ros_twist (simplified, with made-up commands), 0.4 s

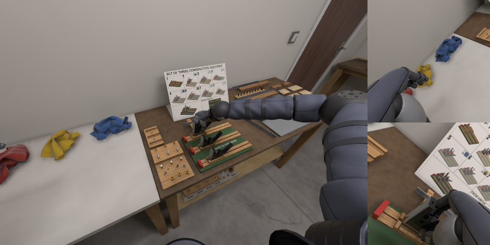R 598 -222 61, 4 1 -100, 98 20 4, 13, tips 15 33 124, 23 61 126, 6 61 125, -10 42 56, -22 42 51. L 372 371 306, 0 0 -100, -100 0 0, 96, tips 15 12 123, 21 -106 124, 4 -106 125, -13 -107 122, -28 -104 102. Base. Camera 132 -20 563, 71 -18 -68, -24 -97 0

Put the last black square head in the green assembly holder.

right_twist: {linear: {x: -0.001, y: -0.003, z: -0.014}, angular: {x: 0.04, y: 0.02, z: 0.06}}
right_gripper: {position: 0.000}
right_thumb: {thumb_x: 0.000, thumb_y: 0.000, thumb_z: 0.000}
right_index: {index_x: 0.000, index_y: 0.000, index_z: 0.000}
right_middle: {middle_x: 0.000, middle_y: 0.000, middle_z: 0.000}
right_ring: {ring_x: 0.000, ring_y: 0.000, ring_z: 0.000}
right_little: {little_x: 0.000, little_y: 0.000, little_z: 0.000}
left_twist: {linear: {x: 0.000, y: 0.000, z: 0.000}, angular: {x: 0.00, y: 0.00, z: 0.00}}
left_gripper: {position: 0.096}
left_thumb: {thumb_x: 0.000, thumb_y: 0.000, thumb_z: 0.000}
left_index: {index_x: 0.000, index_y: 0.000, index_z: 0.000}
left_middle: {middle_x: 0.000, middle_y: 0.000, middle_z: 0.000}
left_ring: {ring_x: 0.000, ring_y: 0.000, ring_z: 0.000}
left_little: {little_x: 0.000, little_y: 0.000, little_z: 0.000}
cmd_vel: {linear: {x: 0.000, y: 0.000}, angular: {z: 0.000}}
